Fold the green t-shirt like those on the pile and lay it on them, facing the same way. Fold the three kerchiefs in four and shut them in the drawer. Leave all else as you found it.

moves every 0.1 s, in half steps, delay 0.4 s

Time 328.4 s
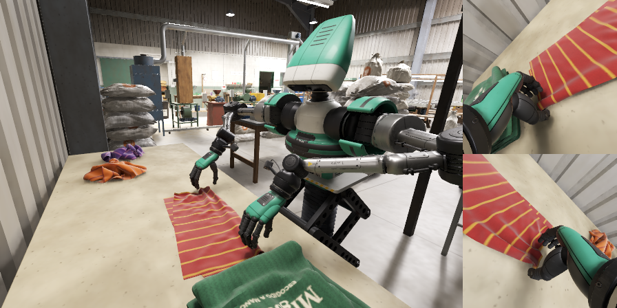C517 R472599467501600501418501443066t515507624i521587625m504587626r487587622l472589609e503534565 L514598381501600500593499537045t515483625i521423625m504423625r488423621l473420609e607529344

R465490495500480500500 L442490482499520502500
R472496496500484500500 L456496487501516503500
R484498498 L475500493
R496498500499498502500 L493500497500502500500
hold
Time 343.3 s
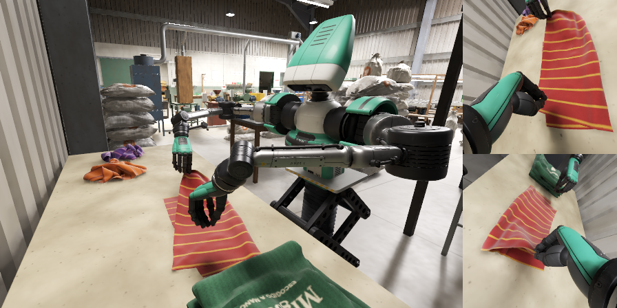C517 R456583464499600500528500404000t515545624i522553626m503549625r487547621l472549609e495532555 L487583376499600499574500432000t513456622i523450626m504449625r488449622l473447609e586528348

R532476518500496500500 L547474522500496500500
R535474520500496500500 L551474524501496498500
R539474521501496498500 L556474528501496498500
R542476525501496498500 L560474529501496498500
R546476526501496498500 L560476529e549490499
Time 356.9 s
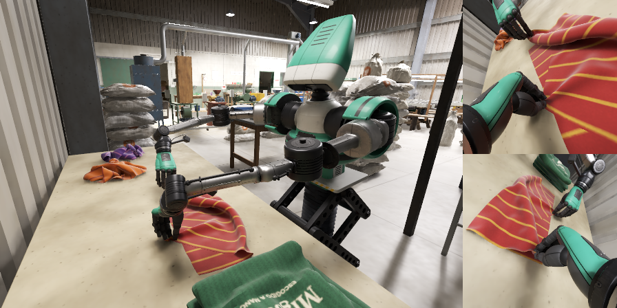C517 R439599457500600500538500407000t515545624i522553626m503549625r487547621l472549609e486537534 L455608394498600502547502412000t515461624i522449626m505450625r487453622l472451609e543546385

hold
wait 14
L504506500
L507498498501498498500
L511488500499496497500
L513478501498494499500
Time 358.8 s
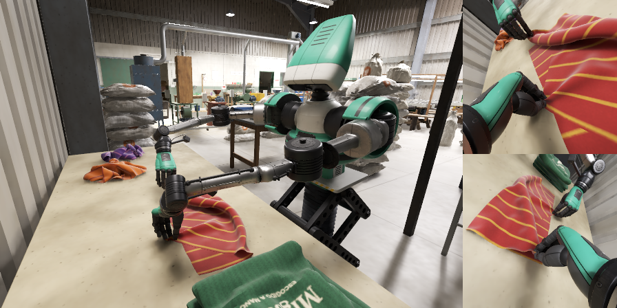C517 R439599457500600500538500407000t515545624i522553626m503549625r487547621l472549609e486537534 L455608394498600502547503412000t515461624i522449626m504450625r487453622l472451609e544546385

L515470501498494499500e526478454
L515466501500494500500t505463479e524474460
L515468501500494500500
L513472501498494499500
L511478500
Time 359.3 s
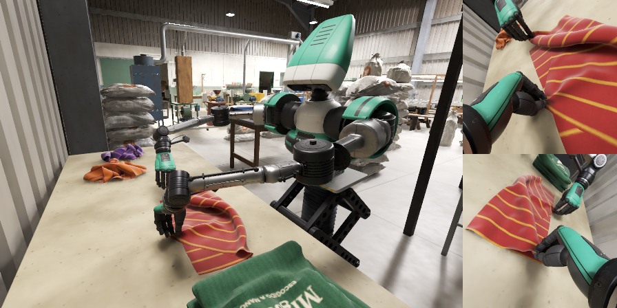C517 R439599456500600500538500407000t515545624i522553626m503549625r487547621l472549609e486538534 L457604394499600501550501413000t515460624i522448626m503450626r487453622l472451609e549543376

L506484500501496498500
L503492499
L502498501
hold
hold
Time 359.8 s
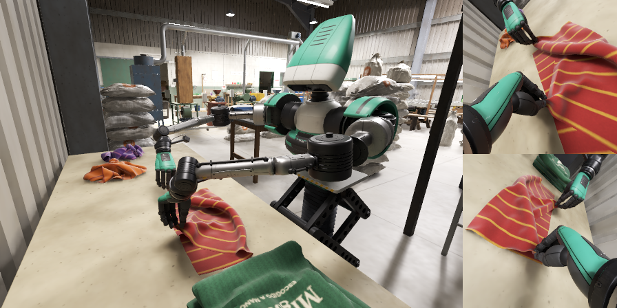C517 R439599456500600500538500407000t515545624i522553626m503549625r487547621l472549609e486538535 L460597394500600500554500416000t515460624i522448626m503450626r487453622l472451609e553538369

hold
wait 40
R504492501 L507492498499498502500
R507484503 L516482497499494502500
R513474505 L526474495500492500500
R516470508 L532472495501490498500
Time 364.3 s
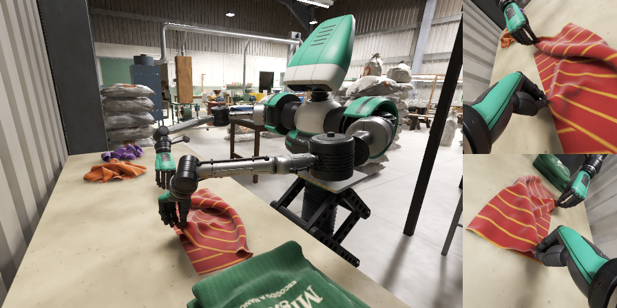C517 R439599456500600500538500407000t515545624i522553626m503548625r487547621l472549609e486538534 L461597394500600500555500416000t515459624i522448626m504451625r487453622l472451609e553538369

R520466510 L536468496500488500500
R522466510 L542466497500488500500
R524466511 L544464495500486500500
R524466511 L544468495501486498500e550468470
R524468511 L544468497501488498500
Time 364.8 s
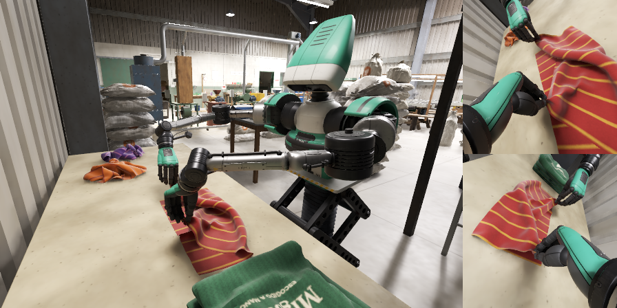C517 R442593458500600500538500407000t515545624i522553626m503548625r487547621l472549609e487535539 L467591393500600500561500421000t515459624i522448626m504451625r487453622l472451609e562534360

R525468512 L543470499502488501500
R527470514 L546474498500486500500
R527472514 L546474496500486500500
R527476513 L546476498501486498500
R527478513 L546476498501488498500
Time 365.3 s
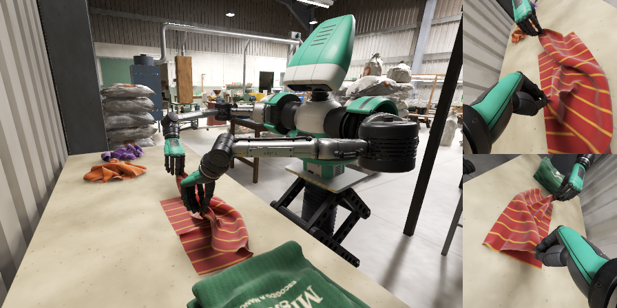C517 R449584461499600500538500407000t515545624i522553626m503548625r487547621l472549609e490532546 L479582392499600500571500429000t515459624i522448626m504452625r487453622l472451609e575527352

R528478515e514488525 L548478499500488500500
R530478516 L548480499500488500500
R530478516 L549480501501488498500
R532480517 L549482501501488498500
R534480517 L549482501500488500500e552488494
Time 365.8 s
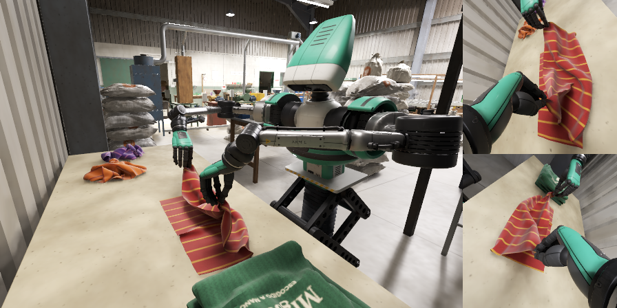C517 R456577465499600500538500407000t515545624i522553626m503548625r487547621l472549609e493530553 L492576391499600500579500439000t515459624i522447626m504452625r487453622l472451609e589523347

R534480517 L551482500500488500500
R534482517 L553482501501488498500
R536484518 L552484503501488498500
R538484519 L552486503500488500500
R538486519 L551488502500488500500
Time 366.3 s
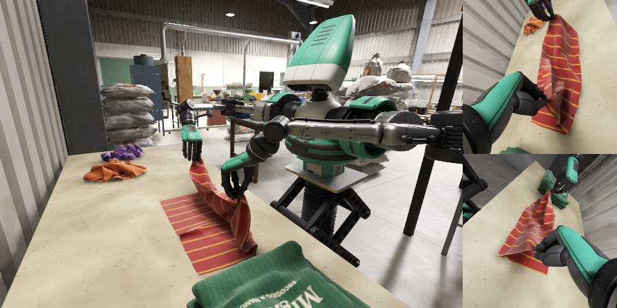C517 R465572469499600500538500407000t515545624i522553626m503548625r487547621l472549609e498529560 L506571391499600500586501449000t515458623i522447626m504452625r487453622l472451609e603521345

R536488518 L549490501499490497500
R530490516 L544492504501492498500
R525492514 L535494503500492500500
R520494510 L527494502500494500500
L515496501
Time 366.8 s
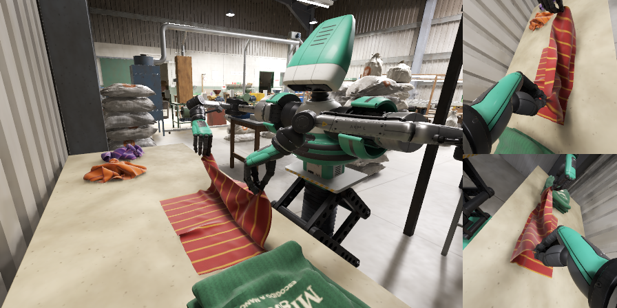C517 R474568474499600500538500407000t515545624i522553626m503548625r487547621l472549609e503529566 L518568392499600500591501458000t515458623i522447626m504452625r487453622l472451609e615523345

R504500501
R500500500
hold
hold
hold
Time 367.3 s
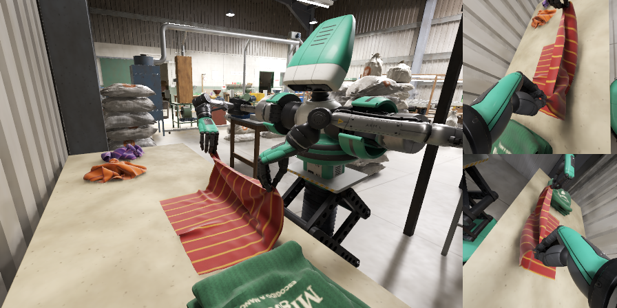C517 R479567476500600500538500407000t515545624i522553626m503548625r487547621l472549609e507529570 L526567392499600500593501462000t515458623i522447626m504451625r487453622l472451609e624525346

hold
R500498500
hold
hold
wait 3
R493500497 L493500495
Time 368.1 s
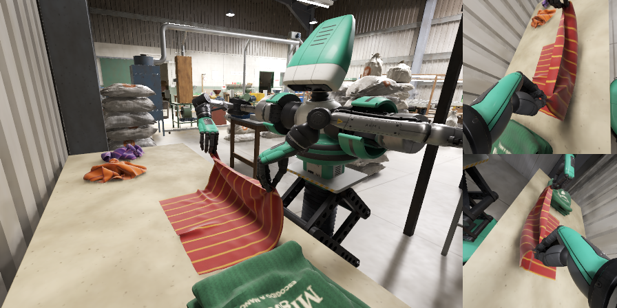C517 R479566476500600500538500407000t515545624i522553626m503548625r487547621l472549609e507529570 L525567392500600500593500462000t515458623i522447626m504451625r487453622l472451609e624525346

R484500492 L485500490
R477500487 L477502487
R470502484 L472502483
R467504481 L468504482
R465504480e479492477 L465504480
R463506479 L465506480
R463506479 L465506478e474490496
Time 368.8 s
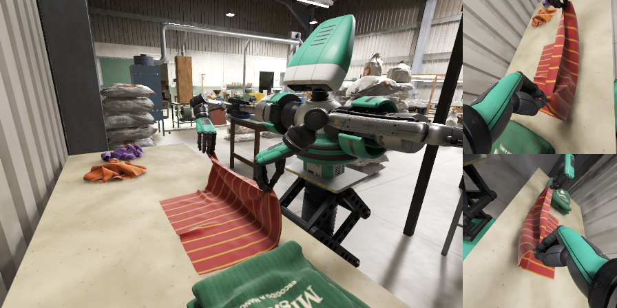C517 R475567474500600500538500407000t515545624i522553626m503548625r487547621l472549609e504529566 L522567390500600500593500462000t515458623i522447626m504451625r487453622l472451609e620524346

R465508480 L465508478e473488498
R467510481 L467508481
R467512481 L467510481
R467510481 L467512479
R466512483 L468516482
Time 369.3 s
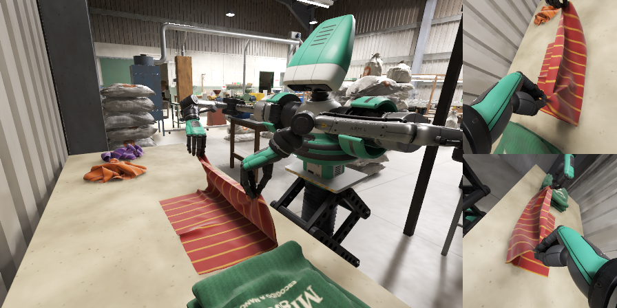C517 R465568469500600500538500407000t515545624i522553626m503548625r487547621l472549609e497528559 L512569384500600500592500462000t515458623i522447626m504451625r487453622l472451609e612522345

R468518483 L468518482
R468522482 L468520482
R468522482 L468522482
R470524484 L470526482
R470526484e488502474 L470528482
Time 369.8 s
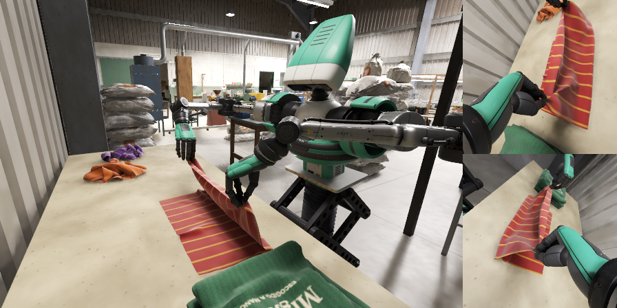C517 R456572464500600500538500407000t515545624i522553626m503548625r487547621l472549609e492529551 L503572379500600500593500462000t515458623i522447626m504451625r487453622l472451609e605522345

R470528484 L472528483e473504503
R472528485 L472528483e475502503
R472528485 L472526483
R472528485 L472528485
R472528483 L472530483
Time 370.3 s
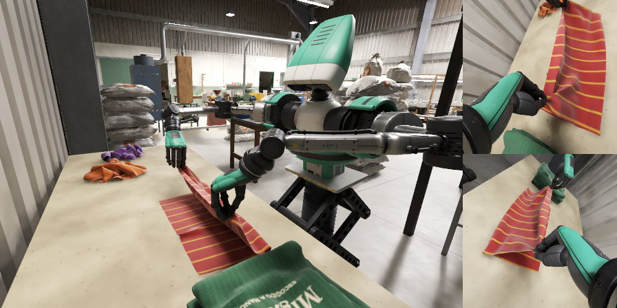C517 R448579459500600500538500407000t515545624i522553626m503548625r487547621l472549609e488530543 L494579374500600500593500462000t515458623i522447626m504451625r487453622l472451609e597524345

R470528482 L472530483
R470532484 L472530483
R473532486 L473532486
R478534490 L478534490
R482534491 L485536490
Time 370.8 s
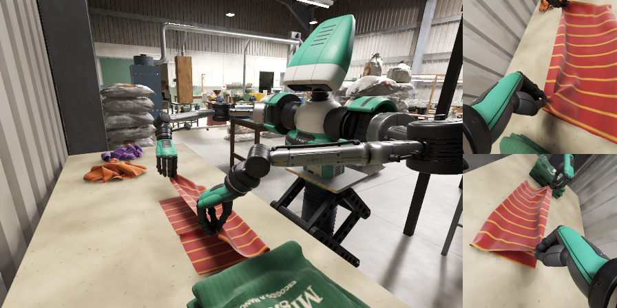C517 R440587454500600500538500407000t515545624i522553626m503548625r487547621l472549609e485534533 L486587370500600500593500462000t515458623i522447626m504451625r487453622l472451609e589527347

R489536494 L491536495
R496536499 L496534499
R500536500 L500532500e490506503
R500534500 L502532501
R502528501 L501524498
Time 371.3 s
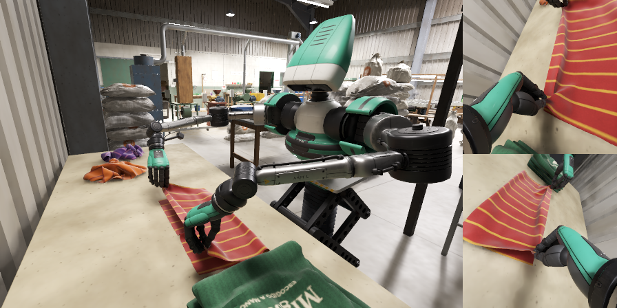C517 R433596451500600500538500407000t515545624i522553626m503548625r487547621l472549609e484538525 L480597367500600500593500462000t515458623i522447626m504451625r487453622l472451609e583532348

R500520500 L503520499
R500510500 L500508500
hold
hold
L502500501
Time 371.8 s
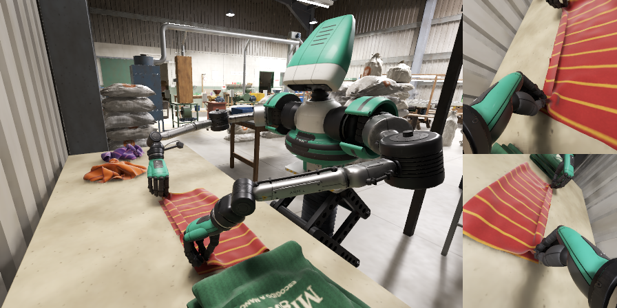C517 R433605451500600500538500407000t515545624i522553626m503548625r487547621l472549609e484542523 L480605366500600500593500462000t515458623i522447626m504451625r487453622l472451609e582534349

hold
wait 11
R498496499 L496496499
R496494499 L494494498
R493492495 L493492495
R491492495 L489490494
